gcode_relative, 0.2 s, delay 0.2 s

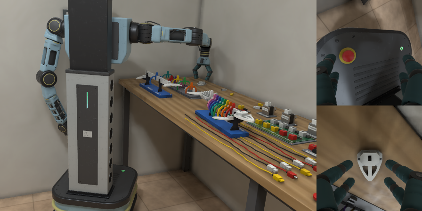R 449 -561 808, -10 3 -99, -33 -94 0, 56, tips 18 -36 131, 19 36 131, -19 36 131, -19 -36 131. L 126 107 345, 19 -49 -85, -5 -87 49, 112, tips 19 66 131, 19 -66 131, -19 -66 131, -19 66 131. Base. Camera -1566 -484 1173, 96 9 -27, 11 -99 5

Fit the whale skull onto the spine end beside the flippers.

T1 G91 G1 X-0.5 Y-0.4 Z-12.9 A0.0 B0.0 C0.0 S42.5
T1 M100 (thumb) 0.0 3.2 0.1
T1 M100 (index) 0.0 -2.6 0.1
T1 M100 (middle) 0.0 -2.6 0.1
T1 M100 (ring) 0.0 2.6 0.1
